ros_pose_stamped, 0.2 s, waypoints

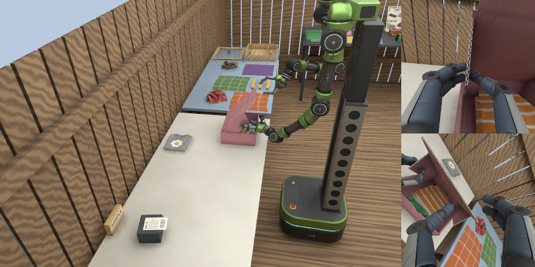R 425 -47 352, 92 13 -37, 39 -43 81, 52, tips 0 -35 145, 12 34 146, -12 34 146. L 535 126 169, 99 0 16, 0 -100 1, 0, tips 0 5 141, 12 -10 145, -12 -11 145. Base. Camera 306 1863 1299, 24 -79 -56, -97 -24 -7
right_pose: {position: {x: 0.4253, y: -0.0467, z: 0.3522}, orientation: {x: 0.682, y: 0.472, z: 0.500, w: 0.249}}
right_gripper: {position: 0.0524}
right_thumb: {thumb_x: 0.0000, thumb_y: -0.0354, thumb_z: 0.1450}
right_index: {index_x: 0.0115, index_y: 0.0341, index_z: 0.1463}
right_middle: {middle_x: -0.0115, middle_y: 0.0340, middle_z: 0.1463}
left_pose: {position: {x: 0.5352, y: 0.1263, z: 0.1695}, orientation: {x: 0.649, y: 0.001, z: 0.761, w: 0.003}}
left_gripper: {position: 0.0000}
left_thumb: {thumb_x: 0.0000, thumb_y: 0.0051, thumb_z: 0.1413}
left_index: {index_x: 0.0115, index_y: -0.0101, index_z: 0.1449}
left_middle: {middle_x: -0.0115, middle_y: -0.0106, middle_z: 0.1447}
base: {forward: 0.0000, left: 0.0000, turn_left: 0.000}

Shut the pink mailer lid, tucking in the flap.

right_pose: {position: {x: 0.4483, y: -0.0157, z: 0.3747}, orientation: {x: 0.665, y: 0.539, z: 0.430, w: 0.285}}
right_gripper: {position: 0.0573}
right_thumb: {thumb_x: 0.0000, thumb_y: -0.0379, thumb_z: 0.1451}
right_index: {index_x: 0.0115, index_y: 0.0367, index_z: 0.1463}
right_middle: {middle_x: -0.0115, middle_y: 0.0367, middle_z: 0.1463}
left_pose: {position: {x: 0.5353, y: 0.1263, z: 0.1690}, orientation: {x: 0.649, y: 0.001, z: 0.761, w: 0.003}}
left_thumb: {thumb_x: 0.0000, thumb_y: -0.0027, thumb_z: 0.1374}
left_index: {index_x: 0.0115, index_y: -0.0020, index_z: 0.1414}
left_middle: {middle_x: -0.0115, middle_y: -0.0037, middle_z: 0.1423}
base: {forward: 0.0000, left: -0.0001, turn_left: 0.000}
